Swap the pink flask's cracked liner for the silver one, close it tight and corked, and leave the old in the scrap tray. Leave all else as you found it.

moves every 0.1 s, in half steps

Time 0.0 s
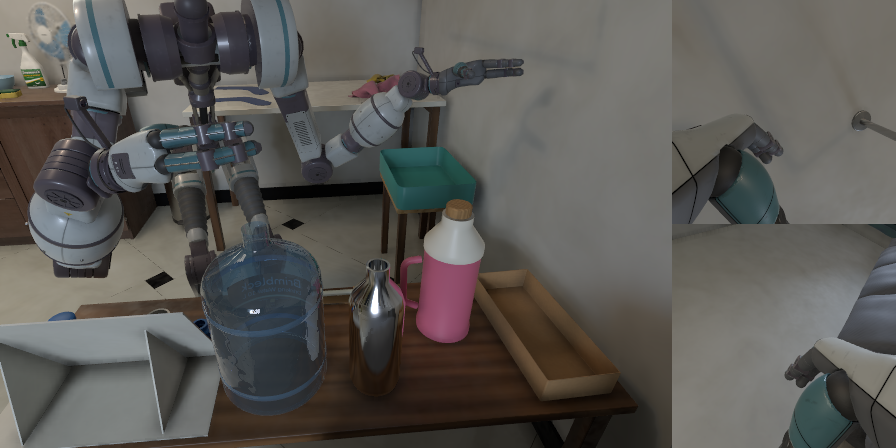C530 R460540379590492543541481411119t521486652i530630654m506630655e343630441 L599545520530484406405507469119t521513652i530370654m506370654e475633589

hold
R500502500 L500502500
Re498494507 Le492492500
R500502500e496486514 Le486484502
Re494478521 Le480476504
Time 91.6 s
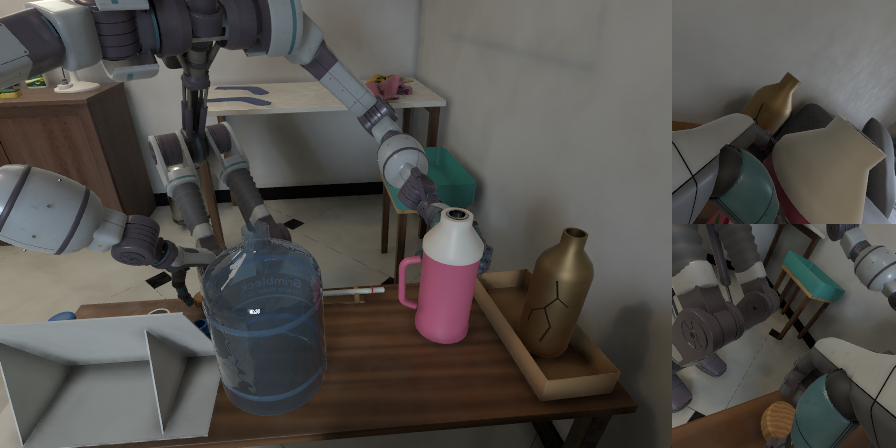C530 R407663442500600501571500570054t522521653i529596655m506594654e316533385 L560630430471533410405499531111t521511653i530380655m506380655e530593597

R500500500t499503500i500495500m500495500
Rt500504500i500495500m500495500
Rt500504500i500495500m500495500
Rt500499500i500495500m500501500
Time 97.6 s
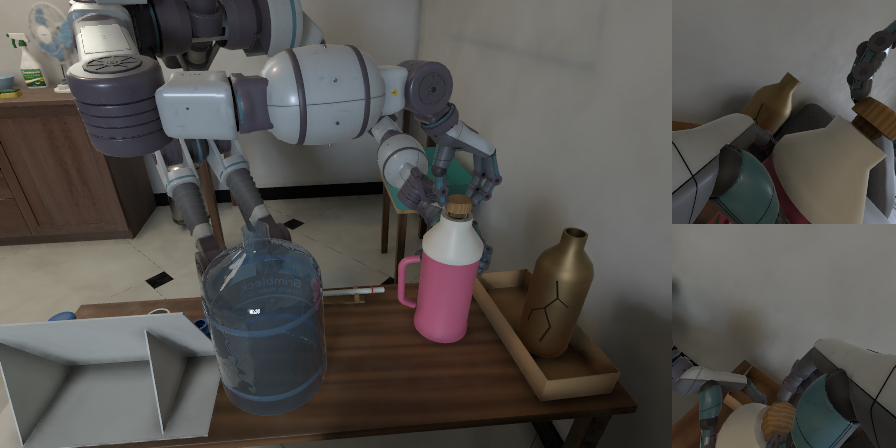C530 R556588425499600501598500521042t521525653i529587654m506589654e423532386 L560630430471533410405500531110t522511653i530380655m506380655e530593597

R500524500t503538489i500477494m501486496
R500530500e501508502
R499536498t504537489i500477493
R499538496
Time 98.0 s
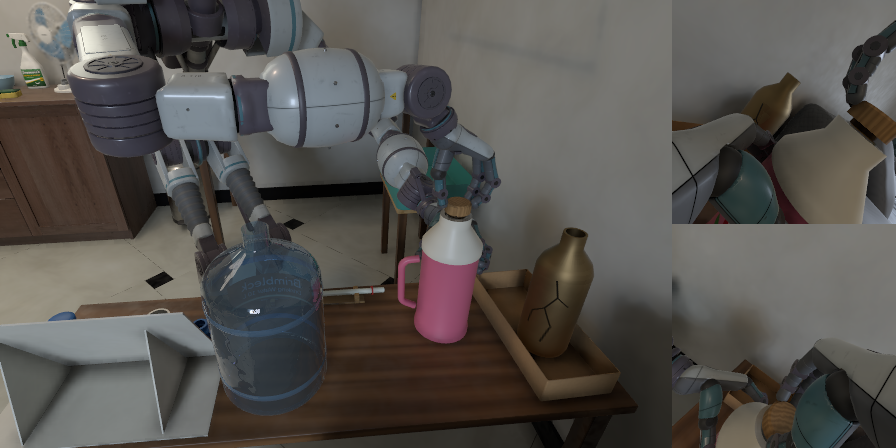C530 R556590426499600501598500521042t521525653i531586654m506588654e423533386 L559630430471533410405500531110t521511653i529380655m505380655e530593597

R499536496
R501532498
R501528498
hold
hold
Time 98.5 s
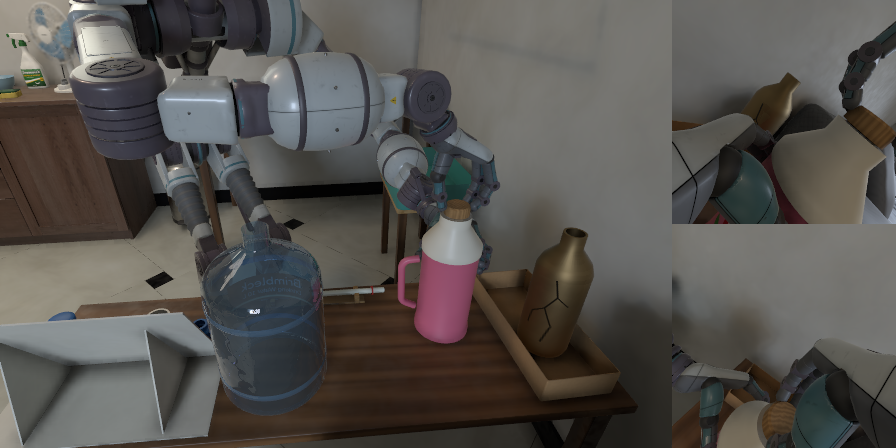C530 R556592426499600501598501521042t521525653i531585654m506588654e423534386 L559630430471533410405499531110t520511653i529380655m505380655e530593597

R501522496
R501514496 Lt504464504
R501508498
R499502498
R499500498
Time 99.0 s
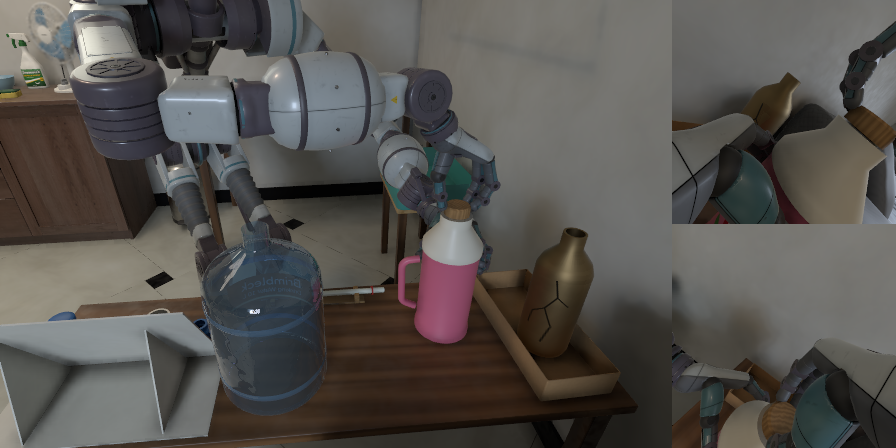C530 R556591426499600501598501521042t521525653i531585654m506588654e423533386 L560630430471533410405500531110t521511653i529380655m505380655e530593597

R501498498
R502496499
Rt504535490i498480494m500488496
R500498500t503528493i498485496m500490497
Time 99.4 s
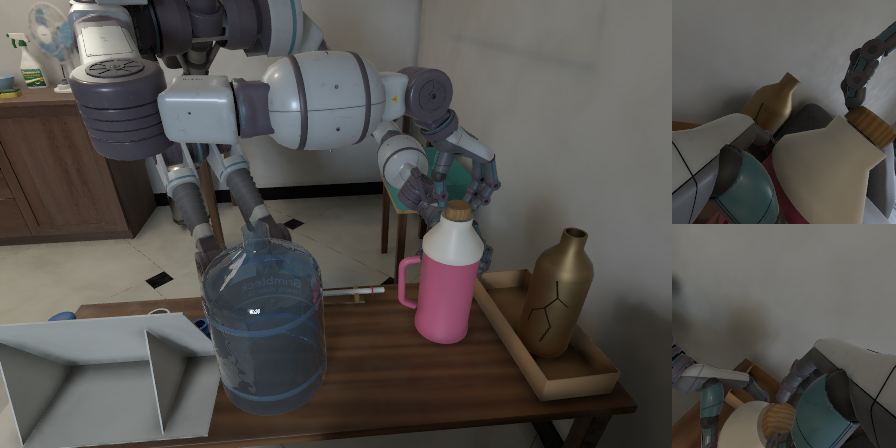C530 R556591425499600502598501521040t521526653i531585654m506588654e423533386 L560630429471533410405500531110t521511653i530380655m506380655e530593597

Rt501518496i499492498
Rm500494498 Lt503473505i499520502m500510500
Rt500506499i500501500m500500499 Lt501491502i500507501m500503500
R499508498t500490501i500515501m500511500 L500498500t501500500i500499500m500499500
Rt499478502i500524502m500514501 Lt501500500
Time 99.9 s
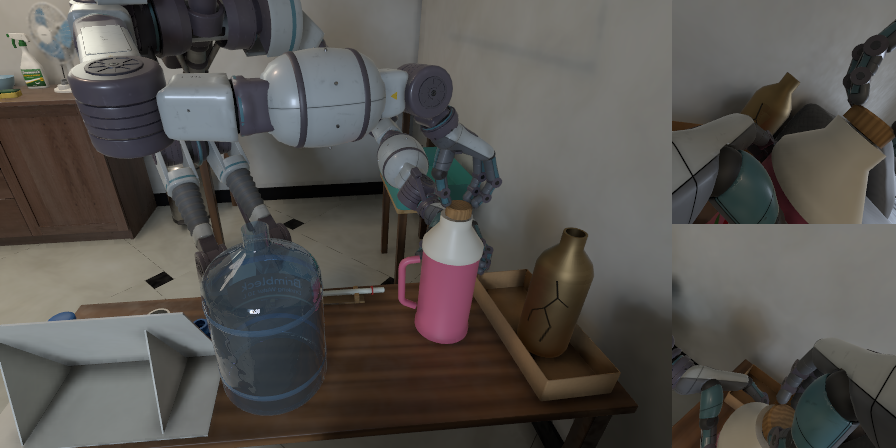C530 R556590426499600501598501521033t523533652i530584653m506589654e423533386 L560630429471533410405500531113t521512652i529379655m505379655e530593597

Rt499475501i500522501m500517501 Lt501500500m500499500
Rt499482500 Lt501500500i500500501
R500498500t500494500m500505500 Lt501502499i500499500m500497500
R500484500t500499500 Lt501505498i501493498m500491499
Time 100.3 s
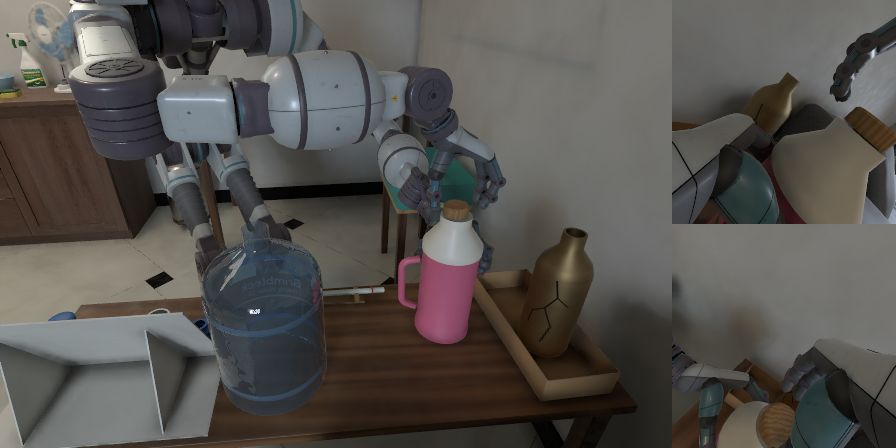C530 R556591425499600502598501521077t521508653i530606654m506606655e423533386 L560630429471533410405499531117t521514652i529376655m505378655e531593597

R500466500t500502500 L501500502t501509496i501488495m500488497
R498440501e498464492 L504498513t500513493i501487494m500487495
R494420502499500496500e490454488 L508492529i500482491m500488494
R480416510492498481500e464464477 L515482552t500505496i500484492m500491495
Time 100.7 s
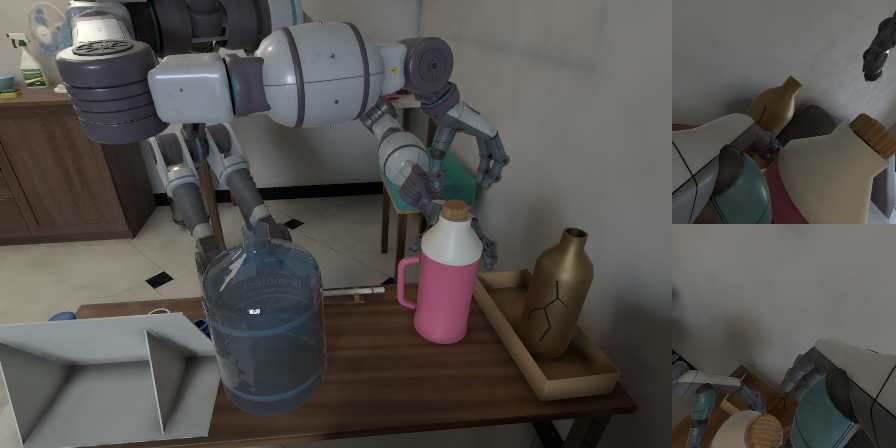C530 R556577425501600501598498521076t521510653i530606654m506606655e422527385 L561629433471533410405499531119t521528645i530364651m505360649e531591599

R461428518488498468500e430484467 L521474571t500500499i500488493m501495496
R444452523486498458500 L525470586t502499500i500491494
R442468521486496458500 L530464593i500493495
R453484516488496468500 L530468589t499500500i501494495
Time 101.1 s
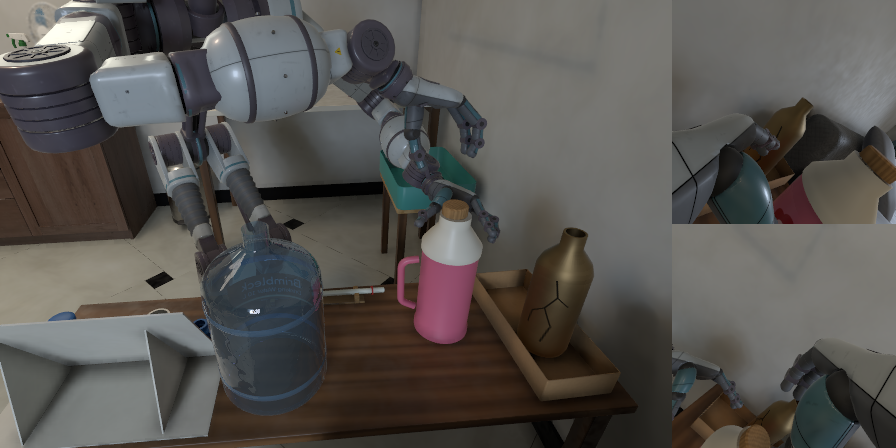C530 R546567429529595491593474525076t521510653i530606654m506606655e406528378 L566622451471534410405500531119t523527644i529358648m506357646e530582614

R471486508491498478500 L528474579500502500500
R488492503497498488500 L519482557498504501500
L512488534498506501500i500502500
R499502498 L506494515
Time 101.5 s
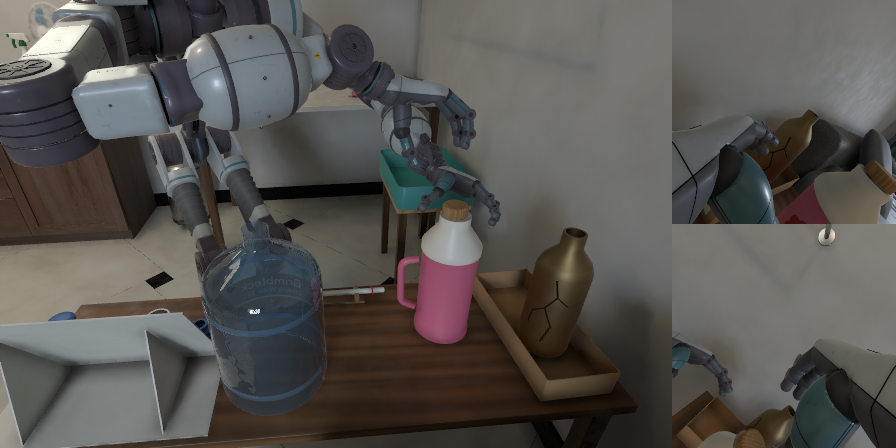C530 R544566430536593489591468526076t521510653i530606654m506606655e399532377 L570618462468533411406500533119t521527644i530355645m506357646e529574624

L503498503500502500500
hold
L500500500
hold
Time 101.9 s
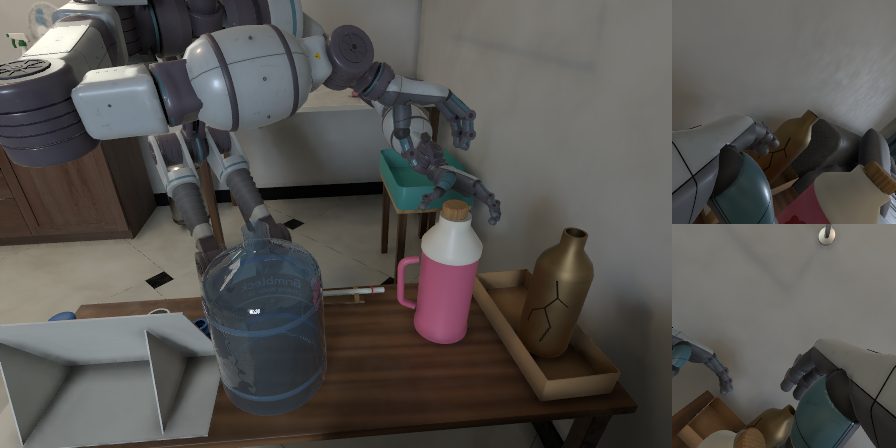C530 R544566429536593489591468526076t521510653i530606654m506606655e399532377 L570618462468533411406500534119t521527644i530357645m506357646e529573624

hold
hold
hold
hold
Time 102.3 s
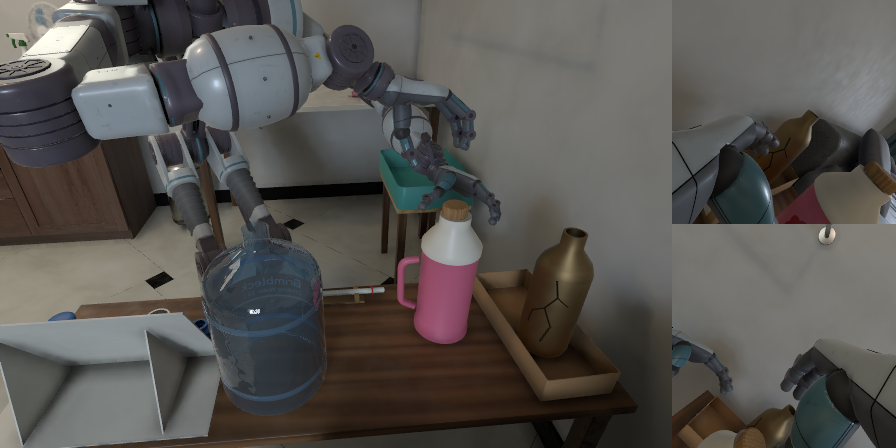C530 R544566429536593489591468526076t521510653i530606654m506606655e399532377 L570618462468533411406500534119t521527644i530357645m506357646e529573624

done
